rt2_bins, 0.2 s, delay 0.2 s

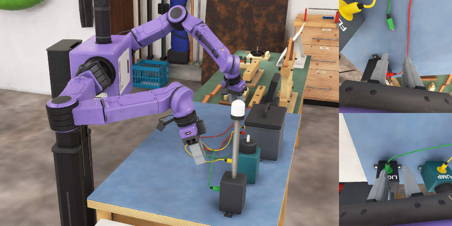R 458 -442 996, 34 0 -94, 0 100 0, 32. L 596 136 972, 22 30 -93, -80 61 1, 32. Base. Camera 496 -1659 1610, -10 93 -36, 99 11 0

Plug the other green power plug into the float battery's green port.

0 128 128 128 128 128 128 168 129 119 116 127 128 148 168 128 128 128
